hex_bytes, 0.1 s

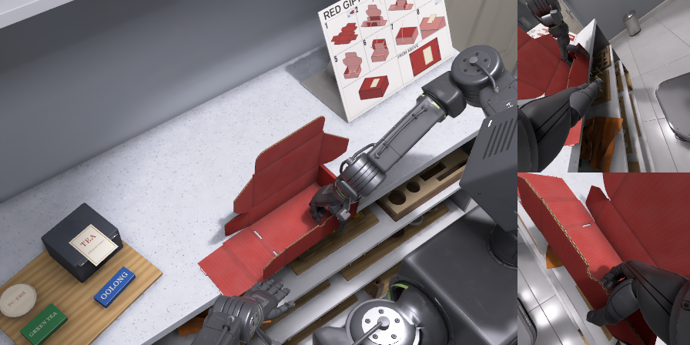R 168 1148 753, 20 97 -15, -79 25 56, 48, tips 13 8 105, 18 68 106, 4 70 105, -11 70 102, -23 72 92. L 18 1139 501, -2 100 -6, -48 -6 -88, 25, tips 46 -87 62, 23 -120 81, 3 -129 86, -15 -122 82, -33 -101 75. Base. Camera 2021, 1 79 61, 100 -1 0

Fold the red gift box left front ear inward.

8008008008008008004D28008008008008008008008008008008008008008008007FD78E80E7C380B74FAF3800800800800800800800800800800800800800800800800800800
